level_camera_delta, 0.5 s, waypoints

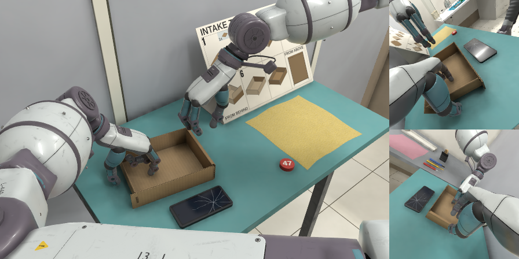R 25 586 708, -2 100 1, -90 -1 -44, 26, tips 21 36 153, 30 81 155, 6 83 156. L -161 685 624, -6 100 -3, -90 -6 -44, 46, tips 20 -13 151, 23 -104 152, 8 -54 93. Base. Camera 710, 0 65 76, 100 1 0

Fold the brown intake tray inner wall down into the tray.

R499502502500500499499t500500500i500500500m500499499 L476507532499500502501t500500500i498500500m500500500 B500500500
